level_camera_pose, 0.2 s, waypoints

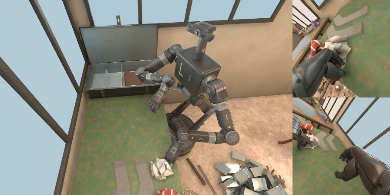R 73 899 637, -19 95 -26, -56 -32 -77, 44, tips 15 17 124, 21 76 125, 4 77 125, -12 77 121, -28 79 110. L 158 1118 381, -2 100 -1, 60 2 80, 15, tips 15 -30 124, 21 -60 125, 4 -60 125, -12 -59 122, -28 -61 109. Base. Camera 1933, 0 77 64, 100 0 0
R518725409481595474444468423044t500500500i500500500m500500500r500500500l500500500 L539779345498600499560502580015t500500500i500500500m500500500r500500500l500500500 B500500500

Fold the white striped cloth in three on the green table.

R518725409481595475444468423044l500501499 L539780344498600498560503580007t500495500i500504500m500504500r500505500l500504500
